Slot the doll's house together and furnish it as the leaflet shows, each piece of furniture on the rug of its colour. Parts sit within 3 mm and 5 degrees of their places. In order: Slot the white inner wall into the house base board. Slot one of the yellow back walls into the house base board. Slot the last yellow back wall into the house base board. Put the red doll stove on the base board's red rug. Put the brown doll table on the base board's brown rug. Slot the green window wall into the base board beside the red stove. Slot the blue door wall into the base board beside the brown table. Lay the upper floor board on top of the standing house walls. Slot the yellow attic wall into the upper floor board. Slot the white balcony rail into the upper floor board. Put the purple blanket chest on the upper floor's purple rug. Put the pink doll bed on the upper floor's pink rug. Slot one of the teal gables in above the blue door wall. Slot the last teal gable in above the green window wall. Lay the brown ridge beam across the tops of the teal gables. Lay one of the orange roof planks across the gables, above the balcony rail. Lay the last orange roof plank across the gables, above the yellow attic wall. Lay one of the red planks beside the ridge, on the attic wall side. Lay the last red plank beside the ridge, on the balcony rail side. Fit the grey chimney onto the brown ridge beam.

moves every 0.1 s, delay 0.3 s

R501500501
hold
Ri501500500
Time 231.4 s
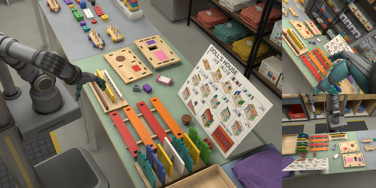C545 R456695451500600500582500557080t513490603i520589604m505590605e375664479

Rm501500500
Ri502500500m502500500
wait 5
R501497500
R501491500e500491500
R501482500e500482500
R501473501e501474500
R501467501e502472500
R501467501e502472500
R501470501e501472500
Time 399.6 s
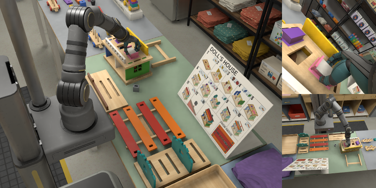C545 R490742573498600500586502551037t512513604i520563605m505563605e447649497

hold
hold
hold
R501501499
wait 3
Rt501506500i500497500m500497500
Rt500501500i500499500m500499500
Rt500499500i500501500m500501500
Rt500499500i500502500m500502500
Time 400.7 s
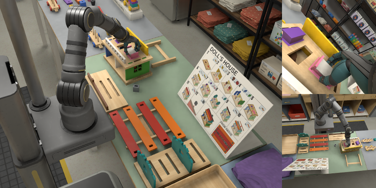C545 R490742573498600500586502551038t512512604i520563605m505563605e447649497

Rt500498500i500503500m500503500
Rt500497500i500503500m500503500
R501499500t500496500i500505500m500505500
Rt500498500
hold
Rt501501500
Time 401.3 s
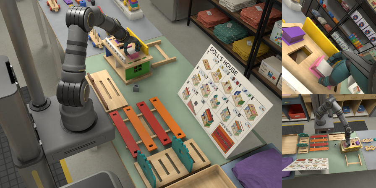C545 R490742573498600499586502551045t512509605i521566605m505566606e447649498

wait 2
R501487499
R503475495
R512465482500500499500
R523464465499500498500t500503500i499497500m500497500
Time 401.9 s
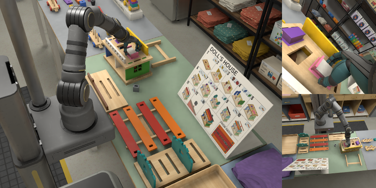C545 R490742574498600499586502551049t513508605i521569605m505570606e447649498

R535472448498501497500t500509500i499491500m500491500
R543483436498501497500t500512500i500488500m500488500
R547493430497501497500t500511500i500488500m500487500
R548499427497501497500t500509500i500495500m500494500
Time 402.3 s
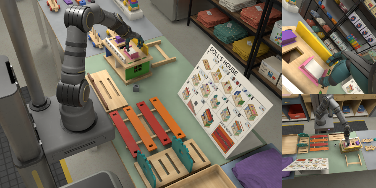C545 R496731565500600499586500551043t513511605i520567605m505567606e448643488

R547502426497501496500t500503500i500496500m500496500
R545504424497502496500t500504500
R542504423496502496500t500503499i500497499m500496499
R539504421t500501500i500499500m500499500
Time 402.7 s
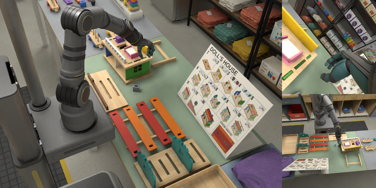C545 R511729542504600496586498550021t513522605i520556605m505556606e449638476

R536504420497501497500t500501500
R532504421497501496500m500501500
R525503433
R518502448497501497500
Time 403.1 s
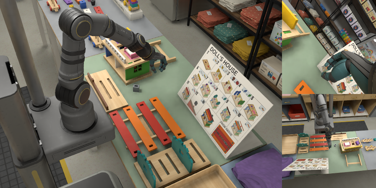C545 R524730517507599493587497549017t513524604i520554605m505554605e449636468

R513501460
R511501465
R510501467499501499500e502499492
R510500468e500501491
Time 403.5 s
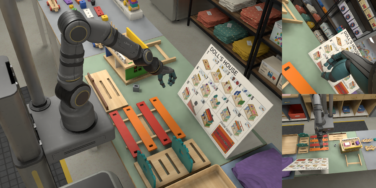C545 R530731499511599491587495548017t513524605i520554605m505554605e449636464

R508501468498500499500
R507498468
R506500469499500499500e498501494
R506501471e502499495
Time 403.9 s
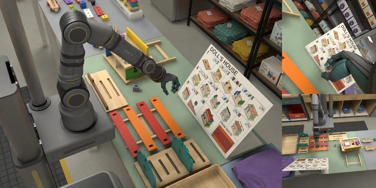C545 R533732488512599489588495547017t513524605i520554605m505554605e450635460

R507501470500500498500
R509504457499500498500
R511503440498500497500
R512503425497501497500
